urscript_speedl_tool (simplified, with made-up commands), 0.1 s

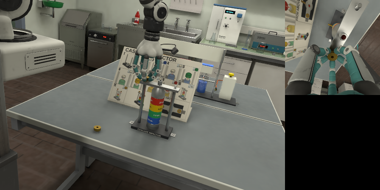R 55 295 903, 0 100 0, -76 0 -65, 26, tips 0 -21 146, 19 -6 146, 12 17 146, -13 17 145, -20 -7 146. Base. Camera 522, 5 38 92, 99 -14 0

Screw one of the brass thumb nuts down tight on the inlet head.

speedl(in_tool([0.000, 0.000, 0.000, 0.02, 0.00, -0.16]), a=5)
rq_move(213)
set_thumb([0.000, -0.011, -0.004])
set_index([0.000, 0.000, 0.000])
set_middle([0.008, 0.010, -0.005])
set_ring([-0.006, 0.009, -0.005])
set_little([0.000, 0.000, 0.000])
set_base([0.000, 0.000, 0.00])
